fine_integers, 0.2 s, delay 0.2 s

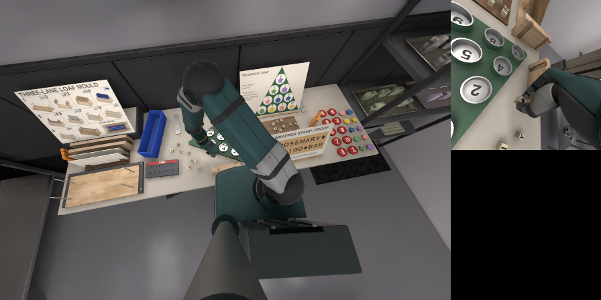R 301 243 78, -11 24 -96, -42 -89 -17, 2, tips 15 35 124, 16 60 125, 7 45 64. Base. Head -3 68. Camera -3 171 893, 37 -2 -93, -5 -100 0
30113,24267,7843,-28522,6203,2312,181,1546,3540,12372,1557,5981,12542,650,4461,6369,0,0,0,-462,11872

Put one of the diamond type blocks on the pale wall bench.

27747,28473,4324,-29173,4412,2818,37,1653,4413,12094,1706,4990,12235,646,4459,6353,-5,1,4,-469,11865
